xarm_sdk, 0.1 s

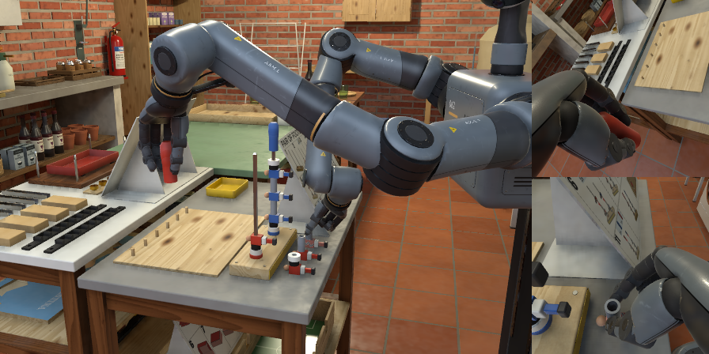R 422 -204 52, 55 -16 -82, -50 -85 -17, 4, tips 16 31 123, 25 60 125, 6 44 71, -13 40 63. L 701 207 341, 0 1 -100, -55 83 0, 15, tips 17 -32 123, 25 -63 124, 6 -64 124, -14 -59 121. Base. Camera 520 1105 586, 2 -96 -29, -100 -2 0
right.set_servo_cartesian([422.0, -203.6, 51.6, -168.4, -33.1, -36.9])
right.set_gripper_position(37)
right.move_thumb(16.2, 31.3, 123.2)
right.move_index(24.7, 60.1, 125.1)
right.move_middle(5.6, 43.9, 71.3)
right.move_ring(-13.2, 40.4, 63.1)
left.set_servo_cartesian([701.3, 206.9, 341.3, 179.7, 0.3, -146.5])
left.set_gripper_position(131)
left.move_thumb(16.8, -32.2, 123.3)
left.move_index(24.9, -62.6, 124.2)
left.move_middle(5.6, -64.4, 124.4)
left.move_ring(-13.6, -58.8, 121.3)
base.move(0.0, 0.0, 0.0)

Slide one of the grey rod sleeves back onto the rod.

right.set_servo_cartesian([421.7, -202.6, 52.5, -168.4, -33.1, -36.9])
right.set_gripper_position(0)
right.move_thumb(17.6, 36.5, 122.3)
right.move_index(24.7, 54.6, 123.7)
right.move_middle(5.6, 43.9, 68.3)
right.move_ring(-13.2, 40.4, 61.6)
left.set_servo_cartesian([701.2, 206.9, 341.4, 179.7, 0.3, -146.5])
left.set_gripper_position(0)
left.move_thumb(18.1, -43.7, 120.2)
left.move_index(24.9, -56.4, 122.5)
left.move_middle(5.6, -59.3, 122.4)
left.move_ring(-13.7, -58.7, 121.3)
